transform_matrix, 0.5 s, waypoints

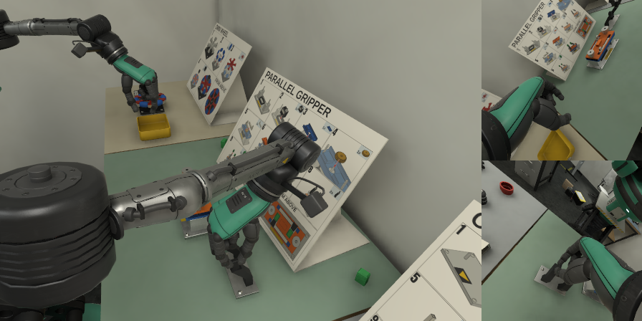R 519 -227 897, 4 -1 -100, -100 -1 -4, 0, tips 15 37 124, 16 58 125, 6 44 71, -10 40 63, -21 40 56. L 416 263 982, 1 0 -100, -87 49 -1, 20, tips 15 -22 124, 15 -71 125, 6 -43 74, -9 -40 66, -21 -39 59. Base. Camera 406 -577 1342, 27 79 -55, 95 -31 2
right matrix: 0.007 -0.999 0.037 0.519 -1.000 -0.007 -0.013 -0.227 0.013 -0.037 -0.999 0.897; gripper: 0.000; thumb: 0.015 0.037 0.124; index: 0.016 0.058 0.125; middle: 0.006 0.044 0.071; ring: -0.010 0.040 0.063; little: -0.021 0.040 0.056
left matrix: -0.493 -0.870 0.006 0.416 -0.870 0.493 -0.001 0.263 -0.002 -0.006 -1.000 0.982; gripper: 0.020; thumb: 0.015 -0.022 0.124; index: 0.015 -0.071 0.125; middle: 0.006 -0.043 0.074; ring: -0.009 -0.040 0.066; little: -0.021 -0.039 0.059
base: 0.000 0.000 0.000

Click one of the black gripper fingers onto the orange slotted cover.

right matrix: -0.308 -0.951 0.026 0.517 -0.951 0.308 -0.017 -0.213 0.008 -0.030 -1.000 0.956; thumb: 0.018 0.063 0.112; index: 0.021 0.031 0.114; middle: 0.006 0.044 0.067; ring: -0.010 0.040 0.059; little: -0.021 0.040 0.054
left matrix: -0.493 -0.870 0.007 0.416 -0.870 0.493 -0.001 0.263 -0.002 -0.006 -1.000 0.982; gripper: 0.019; ring: -0.009 -0.040 0.065
